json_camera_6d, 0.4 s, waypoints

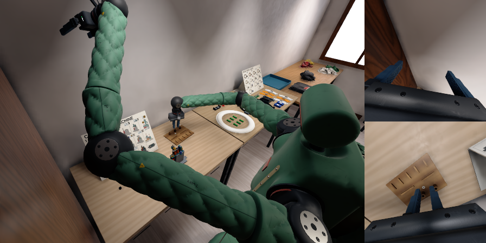R -49 36 1331, -6 80 60, -90 21 -37, 23. L -415 -351 691, -88 18 44, 36 -33 87, 110. Base. Camera 950, 6 -80 -60
{"right": {"position": [-0.049, 0.036, 1.331], "rotation": [0.423, 0.561, -0.711, -0.904, 0.210, -0.372], "gripper": 0.023}, "left": {"position": [-0.415, -0.351, 0.691], "rotation": [-0.306, -0.925, -0.225, 0.364, -0.332, 0.870], "gripper": 0.110}, "base": [0.000, 0.000, 0.000]}

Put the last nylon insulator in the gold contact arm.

{"right": {"position": [-0.054, 0.078, 1.408], "rotation": [0.391, 0.576, -0.718, -0.919, 0.193, -0.345], "gripper": 0.023}, "left": {"position": [-0.416, -0.351, 0.691], "rotation": [-0.307, -0.924, -0.226, 0.364, -0.333, 0.869], "gripper": 0.110}, "base": [0.000, 0.000, 0.000]}
